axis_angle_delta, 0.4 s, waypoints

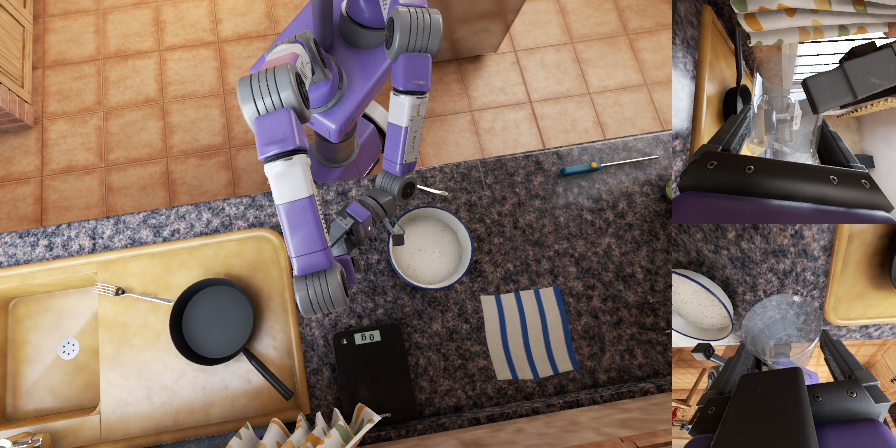R 349 -490 209, -16 28 -95, -66 -74 -11, 94. L 328 -480 183, -14 -99 3, -23 7 97, 83. Camera 438 -582 1047, -15 19 -97, 81 59 -1

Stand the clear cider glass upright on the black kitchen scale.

right position: -0.4 0.7 -2.6; rotation: -0.22 -0.14 0.97 0.5
left position: 0.0 0.1 0.1; rotation: 0.76 -0.62 0.19 0.1; gripper: 7.3
